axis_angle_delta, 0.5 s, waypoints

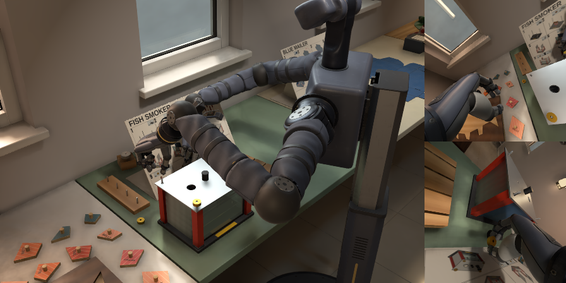R 504 20 93, 26 19 -95, -60 80 0, 19, tips 15 30 124, 23 64 125, 6 63 125, -10 42 56, -22 42 51. L 441 380 331, 0 -1 -100, -98 18 0, 22, tips 15 -28 124, 24 -66 125, 7 -66 125, -10 -40 66, -22 -39 60. Base. Camera -74 1307 1062, 30 -79 -53, -94 -35 -1

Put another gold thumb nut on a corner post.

right position: -2.2 -0.8 9.6; rotation: 0.10 -0.03 0.99 5.6; gripper: 0.4; thumb: 0.1 0.9 -0.2; index: -0.1 -0.4 -0.1; middle: 0.0 -0.4 -0.1; ring: 0.0 0.1 0.0; little: 0.1 0.0 0.0
left position: 0.0 0.0 0.0; index: 0.0 0.1 0.0; middle: 0.0 0.0 0.0; ring: 0.0 0.0 0.0; little: 0.0 0.0 0.0
base: 0.0 0.0 0.0
